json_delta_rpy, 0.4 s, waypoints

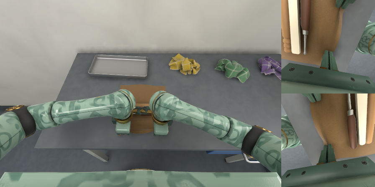R 312 -72 874, 0 0 -100, 100 -2 0, 2. L 316 60 874, -1 -1 -100, -100 3 1, 2. Base. Head 0 55. Camera 119 0 1419, 57 0 -82, 0 -100 0

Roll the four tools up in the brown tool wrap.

{"right": {"position": {"x": 2.4, "y": -0.9, "z": 10.6}, "rotation": {"roll": -0.3, "pitch": -0.1, "yaw": 0.0}, "grip": 0.03}, "left": {"position": {"x": 1.3, "y": 0.9, "z": 9.6}, "rotation": {"roll": 0.3, "pitch": 0.0, "yaw": 0.0}, "grip": 0.03}, "base": {"forward": -0.2, "left": 0.2, "turn_left": 0.0}}
